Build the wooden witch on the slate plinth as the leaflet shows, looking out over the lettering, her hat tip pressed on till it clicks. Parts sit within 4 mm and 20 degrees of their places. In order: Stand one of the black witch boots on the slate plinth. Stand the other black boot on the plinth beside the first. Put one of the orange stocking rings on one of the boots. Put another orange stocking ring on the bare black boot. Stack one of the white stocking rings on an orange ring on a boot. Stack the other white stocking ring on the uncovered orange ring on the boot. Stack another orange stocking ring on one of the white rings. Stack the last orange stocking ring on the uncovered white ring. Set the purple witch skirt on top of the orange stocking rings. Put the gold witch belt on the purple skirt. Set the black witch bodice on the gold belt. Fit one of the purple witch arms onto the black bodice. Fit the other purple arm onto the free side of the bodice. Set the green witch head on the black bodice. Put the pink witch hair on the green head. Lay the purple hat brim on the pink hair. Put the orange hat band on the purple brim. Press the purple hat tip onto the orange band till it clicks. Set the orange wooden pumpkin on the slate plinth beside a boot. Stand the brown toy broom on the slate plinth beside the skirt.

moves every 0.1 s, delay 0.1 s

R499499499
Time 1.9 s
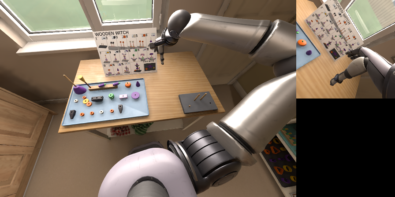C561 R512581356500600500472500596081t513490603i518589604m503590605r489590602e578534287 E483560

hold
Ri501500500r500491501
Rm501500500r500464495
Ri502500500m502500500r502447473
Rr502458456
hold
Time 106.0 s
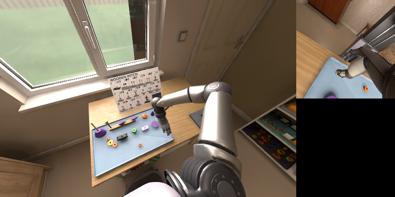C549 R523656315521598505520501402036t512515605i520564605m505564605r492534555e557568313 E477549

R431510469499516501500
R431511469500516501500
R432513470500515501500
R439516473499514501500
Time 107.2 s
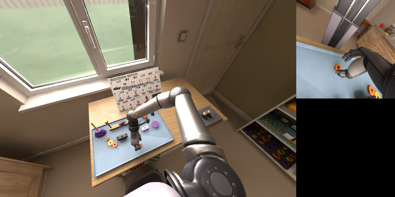C549 R484668298520598498489500401036t512515605i520564605m505564605r492534555e532579318 E477549

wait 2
R499509499
R498518499
R498522499
R498519499
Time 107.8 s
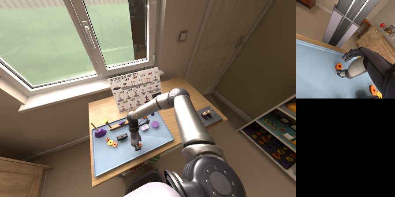C549 R484672298520598497489500401036t512515605i520564605m505564605r492534555e530582318 E477549

R499512499
R499506499
hold
hold
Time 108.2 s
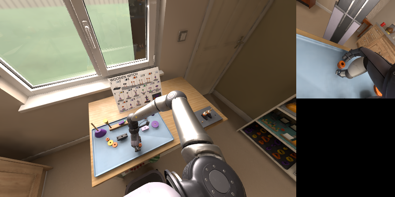C549 R484675298520598497489500401036t512515605i520564605m505563605r492534555e529584318 E477549

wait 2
Rt500505500i500497500m500496500
Rt500506500i500490500m500490500
Rm500495500
Rt500505500i500496500m500495500
R500500500t500505500i500497500m500496500
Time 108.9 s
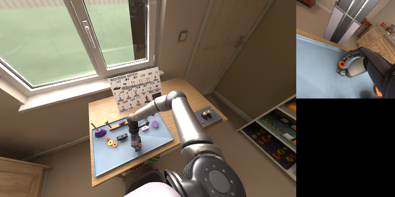C549 R484675298520598497489500401024t512520605i520555605m506557605r492534555e529584318 E477549

Rt500501500i501500500m500499500
Rt501505499i500497500m500497499r500500499
Rt501509497i499495499m499495498r500500497
R500498500t501511497i499494498
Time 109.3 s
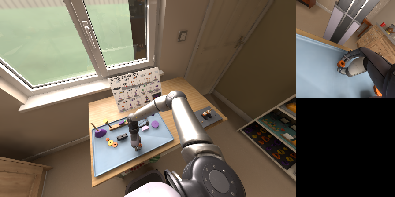C549 R484675298520598498489500401018t512524604i520554605m506555605r492534555e529584318 E477549

R500487499t501505499i499496499m500498500
R502475500500499499500t501505499i499494499m500498500r500500498
R515466505500495499500r500500498
R530463512500489500500t501506498r500500498
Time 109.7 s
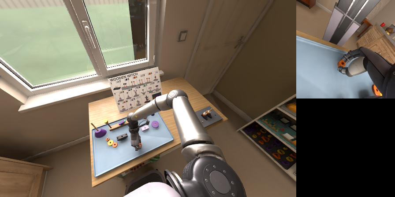C549 R485671298521598498490500401016t512525604i520554606m505553605r492534552e531580318 E477549

R547468519500483500500
R557474523500480500500t501505499m500499500r500501498
R562480525500478500500t501506499
R564483525500477499500
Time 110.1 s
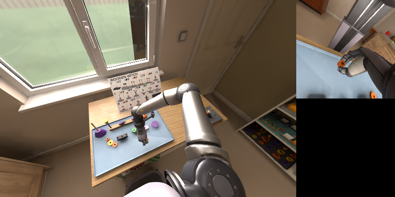C549 R500660305520598502508500400016t512524604i520554606m505552605r492535549e544571317 E477549

R565484525500476499500t501507498r500501499
R565485526500476499500t501506499i500496499r500501499
R565486526500476499500t501505499
R566487526500476499500t501504500m500500499
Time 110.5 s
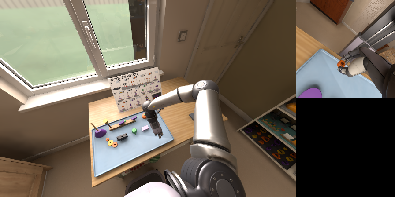C549 R522655314519598507535500406016t512525604i520554606m505552605r492536548e557566313 E477549

R566487526500476499500t500503499i499497499r500499501
R566487526500476499500t500503499m500501500r500499502e545497474
R566488526500476499500t501502499r500499503e545500471
R567489526500476499500t501504499i500496499
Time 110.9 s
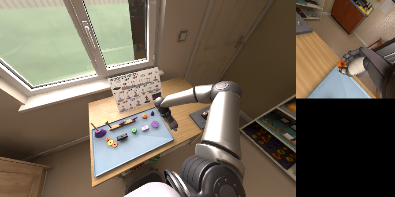C549 R544651323516598512559500419017t512524604i520554606m505553604r492535549e572564305 E477549

R567489527500476499500t501507499i500495499m500498500
R567489527501476499500t501510498i499494498m500497499r500501498
R567490527501476499500
R567491527501476499500t502507498
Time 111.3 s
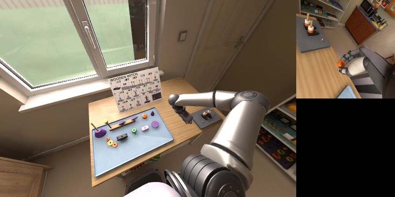C549 R566648333512598516579501438015t512525604i520553606m505552604r492535550e586568292 E477549

R566492528500476499500t502505499i499495499m500499500r500500499
R566493527500476499500t502504499e524557453
R566494526500476499500r500500501e515550459
R567495525500477498500t501503499i500496499e509535467
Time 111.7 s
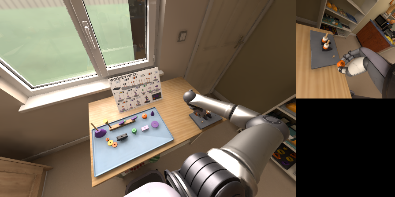C549 R587645343506598519593502463016t512524604i520554606m505552605r492535548e595584277 E477549

R562498522501480498500m500501500r500499502
R553503519501483498500t500503499i500497499r500499502
R537509513501488498500
R521513508501492498500t501505499i499496499m500499500
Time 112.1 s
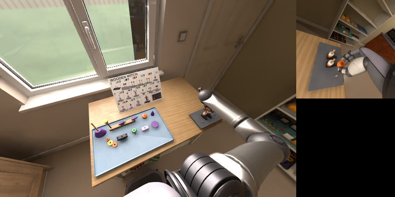C549 R607645350502598520599501484017t512524604i520553606m505553605r492535551e596590271 E477549

R509511503t501508499i499495499m500497500r500500499
Rt501506499m500498500
Rt501504500m500499500
hold
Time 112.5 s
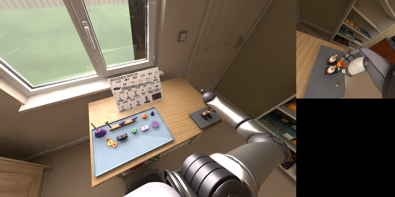C549 R611649351502598521599500489016t512524604i520553606m505552605r492534550e597590271 E477549

hold
Rt502504499i499497499m500501500r500500501
R499499500t502503499
Rt501503499i500498499r500500502
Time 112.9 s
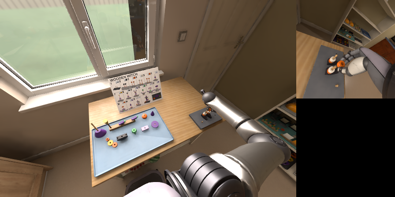C549 R611649351502598521599500489017t512524605i520553606m505552605r492534551e597590271 E477549

Rt501502499
Rr500500502
Rt500502500
Rt500505499i499497499m500499499
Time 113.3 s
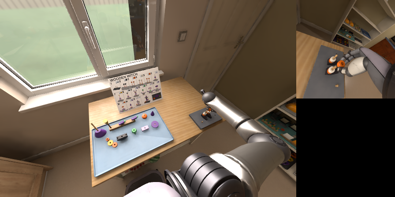C549 R611649351502598521599500489017t513523604i521553605m505553605r492534553e597590271 E477549

Rt501506499r500500499
hold
R498501501499500500500i499496499r500500498
R496504504497500500500
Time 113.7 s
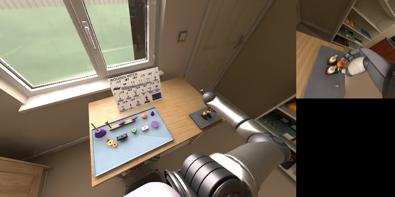C549 R611649351502598521599500489016t512524604i520553605m505552604r492534552e596589271 E477549

R495506505
R496507504
R498509502
R499510500
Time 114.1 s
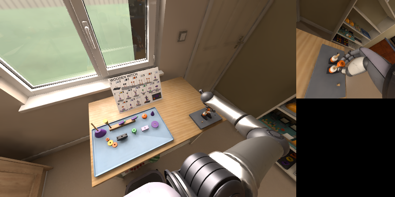C549 R610651352502598518599499489016t512524604i520553605m505552604r492534551e596586275 E477549

R499514499
R499518499
R500518499e492476522
R500515499e491475522
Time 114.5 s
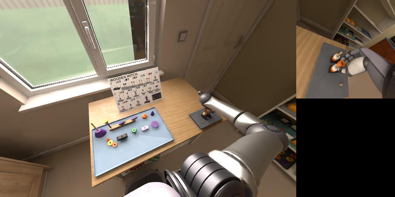C549 R609657353502598518599500489016t512524604i520553605m505552604r492534551e594581280 E477549

R500509499e492482517
Re495491509
R499501499e498497504
Re499500502
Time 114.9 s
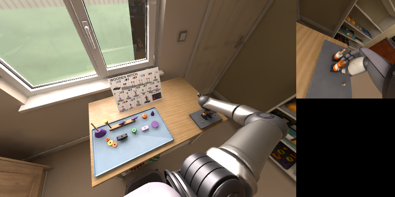C549 R610660353502598518599500489016t512524604i520553605m505552604r492534551e592576284 E477549

hold
hold
Rt500503499i500497499
R499498499t500501500i500499500
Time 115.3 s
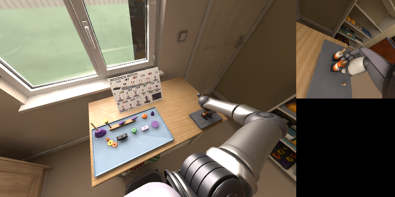C549 R610660353502598518599500489016t512524604i520553605m505552604r492534551e592576284 E477549

Rt500499500i500501500m500501500
R499497498t500498500i500502500m500503500
R499495496499500500500t500497500i500504500m500504500e507517486
R497491493t500496500i500505500m500505500e510531475
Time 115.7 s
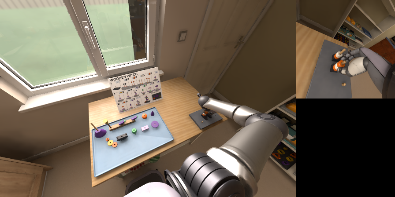C549 R610659352502598518599500489021t512522605i520556605m505555604r492534551e593578282 E477549

R494483486t501493500i500508500m500508501r500500502e511541464
R491474479500499500500m500507501r500499503
R477473475501496499500r500499503
R459479476501492499500r500500502
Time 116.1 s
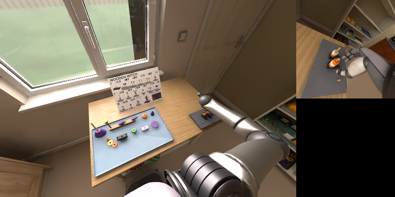C549 R606653347501598517600500491035t513516605i520563605m505562605r492534554e597591269 E477549

R443487480501488499500r500500502
R434494483500487500500
R431498485500486500500
R430500486500486501500e498492514
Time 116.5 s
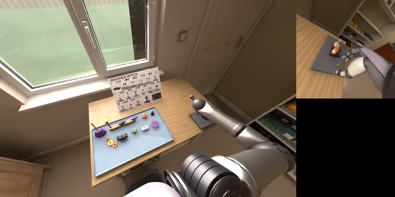C549 R586650341500598518600499505036t513515605i520564605m505563605r492534556e598592266 E477549

R429501487500485501500m500501500
R428501489500485501500
R430501490500485500500
R432501491500486500500e463429571
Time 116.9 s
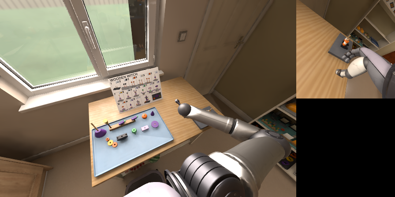C549 R562650337496598519597499523037t513515605i520564605m505564605r492534556e595582279 E477549

R432502490500487500500e450437570
R429504489499486501500
R427505488499486501500
R428504487499486501500
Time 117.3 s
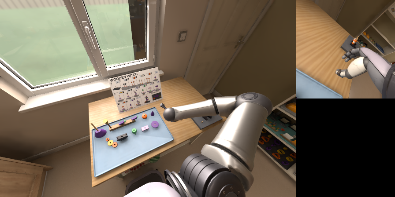C549 R539651334494598518593499538037t513515605i520564605m505564605r492534556e577564301 E477549

R429504485499486501500
R430504482500486501500
R431504480500486501500
R432504479500486501500e439508520
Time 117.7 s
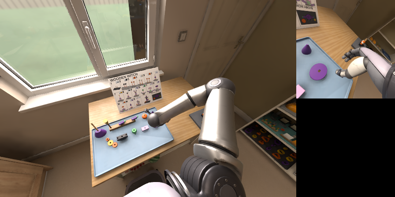C549 R516653329491598517585499552037t513515605i520564605m505564605r492534556e555562313 E477549

R432505479500485501500e442509516
R432505479500485501500e441512511
R432505479500485501500
R432505480500485501500
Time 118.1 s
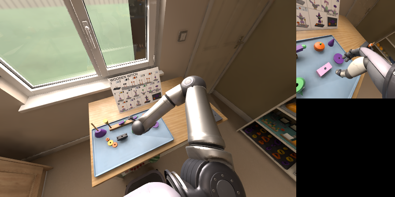C549 R493655322487598515575500566037t513515605i520564605m505564605r492534556e535565318 E477549

R431505481500485501500
R431506483500485501500
R431506483500486500500
R431507484500486500500
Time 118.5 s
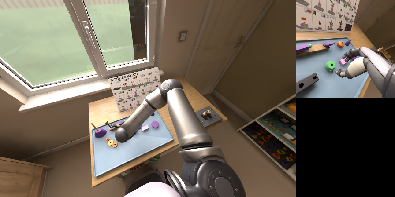C549 R470657317485598513563500578037t513515605i520564605m505564605r492534556e516569316 E477549

R431507484500486501500e451517484
R431507484500485501500e455517482
R432508484500486501500
R434509485501486501500e460520477
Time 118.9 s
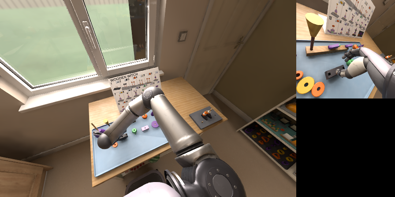C549 R447660312483598510549500587037t513515605i520564605m505564605r492534556e499575310 E477549

R441512487500488501500e467522478
R451515489500489501500e472523479
R468518493
R483518495501496501500
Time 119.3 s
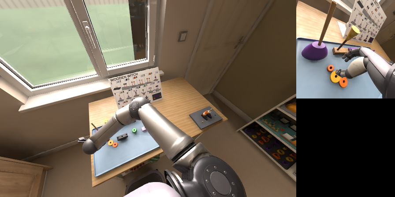C549 R430664308481598507538500592037t513515605i520564605m505564605r492534556e489582303 E477549

R493513498
R498507499
hold
hold
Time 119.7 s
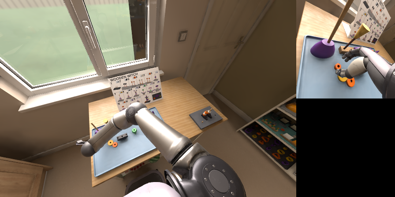C549 R428668307481598508537500593037t513515605i520564605m505564605r492534556e487584301 E477549

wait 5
R501500500
hold
hold
hold
R501509500
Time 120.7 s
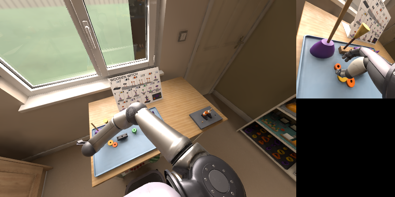C549 R428668308481598508537500593037t513515605i520564605m505564605r492534556e488584302 E477549

R501517501
R501521501500499499500
R501519500
R501512499
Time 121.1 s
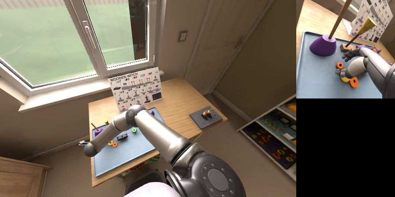C549 R428674308481598508536500593037t513515605i520564605m505564605r492534556e487588300 E477549

R500506499
hold
hold
hold
Rt500509500i500494500m500492500
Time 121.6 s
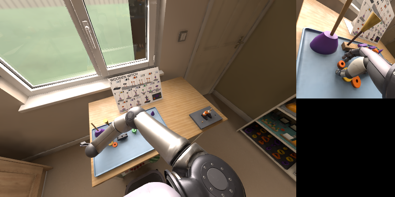C549 R428675308481598508536499593037t513515605i520564605m505564605r492534556e487589300 E477549

Rt500510500m500490500
Rt500505500i500494500m500493500
R500500499t500504500i500494500m500495500
Rt500502499i499498499m500499499
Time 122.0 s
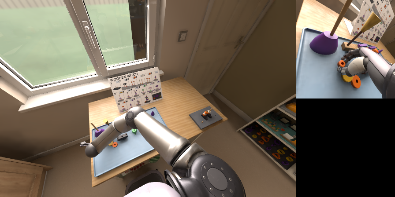C549 R428675308481598508536499593022t513523605i520556606m505557605r492534556e487589300 E477549

Rt500507498i499497499m500496499r500500498
Rt501511497i499495499m500494498
Rr500500497
R500493500i499494499
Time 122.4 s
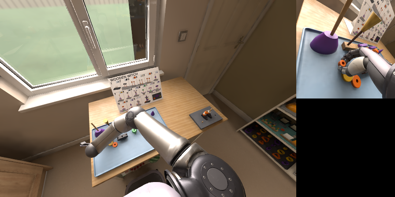C549 R428675308481598508536500593016t513526604i520555605m505554604r492534553e487589300 E477549

R500481500t500505499i500496499m500498500r500500498
R509471502500503500500r500500498
R525465506500507500500r500500498
R542468510500512500500t501506499i499495499m500497499r500500498
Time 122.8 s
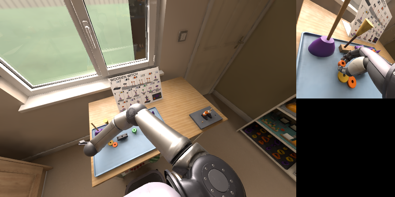C549 R431668309482598508539500592016t512526604i520555605m505554605r492534551e489584303 E477549

R556474513500515500500
R564481515500518500500t501508498m500496499r500501498
R568486516500519500500e548486525
R568488516500519500500
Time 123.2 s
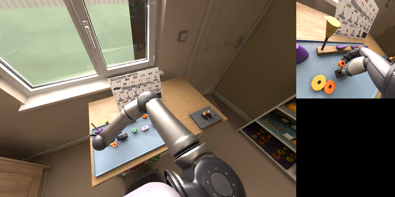C549 R451660314483598511555500583016t513526604i520554605m505553605r492534549e502576312 E477549

R568489516500519500500t501506499i500497499m500498499r500501499
R568489516500519499500t501504499r500501500
R569490516500519499500i500498499r500500501
R569490516500519499500t501503500m500499500r500500502
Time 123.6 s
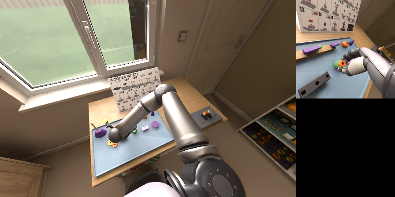C549 R474657320486598515572500569016t513525604i520554605m505553605r492535548e520572317 E477549

R568490516500520500500r500499503
R568490516500520500500t500505499i499497500e559491499
R568490517500520499500t500504499i499498500r500500501e562492495
R568491517500519499500t500503499
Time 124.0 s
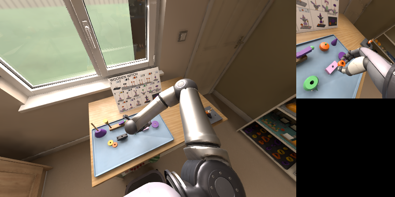C549 R497654326489598518586500551017t513525605i520555606m505554605r492534551e540568318 E477549

R568491517500519499500r500500501
R567492516500519500500t500502499i500498499
R567492516500519500500i500499500m500499500
R567492515500519499500r500500501
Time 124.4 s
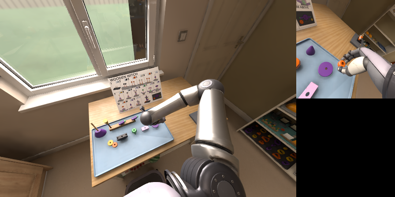C549 R520651332493598519595501531017t513524605i520555605m505554605r492534552e561565312 E477549

R568492515500519499500t500504499i500498499m500499499
R568492515500519499500i500497499m500498499e554508464
R568492515500519500500r500500499
R569493515500519499500t501505499
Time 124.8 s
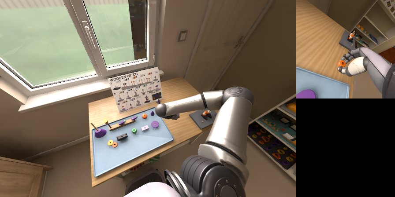C549 R544649337498598520600500509017t513525604i520554605m505554605r492534552e579567300 E477549

R568493515500519499500t501506499i499497499m500498499r500500498
R568494515500519499500
R568494516500519499500t501507499i499496499m500497499r500501498
R568494516500519499500t501507498
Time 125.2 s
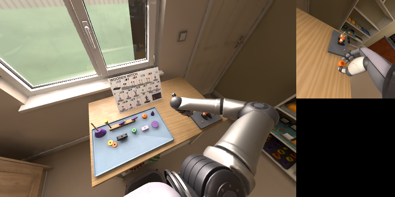C549 R567647343503598520599500487016t513525605i520554605m505553605r492535550e589573288 E477549

R568494516500519500500t501506498
R568494516500519500500t500505499i500498500m500498499
R568495516501519499500t500504499
R568495517501519499500i500497499
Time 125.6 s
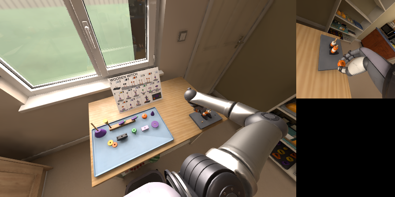C549 R590645348506598518594500465016t513525605i520555606m505554605r492535550e592576283 E477549

R567496517501519499500r500499501
R563498516500518499500t500503499i499498499
R556501514500516499500t500504499
R541506511501512499500t501506499i499497500
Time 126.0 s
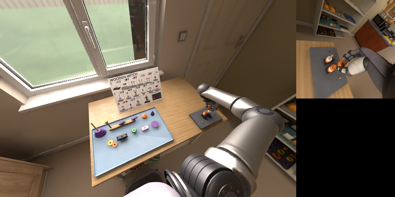C549 R612645354510598516584500446017t513525604i520554605m505553605r492535550e588573290 E477549

R525511507501507499500t501508498i500496499m500497499
R511512504t501509498r500501498
R504508501t500506498i500497499
Rt500504499i499498500m500498500r500500499
